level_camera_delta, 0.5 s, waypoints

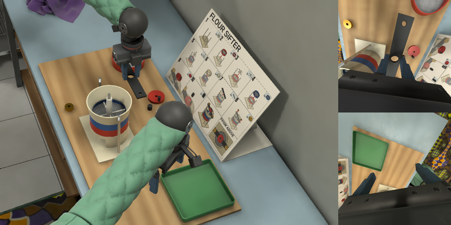R 81 1153 852, -1 100 0, -55 0 -84, 110. L -31 1218 1284, -1 100 0, 92 1 40, 31. Base. Camera 1369, 6 73 68, 100 -7 0

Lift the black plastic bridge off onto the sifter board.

R500500500 L503610507500500500490 B500500500
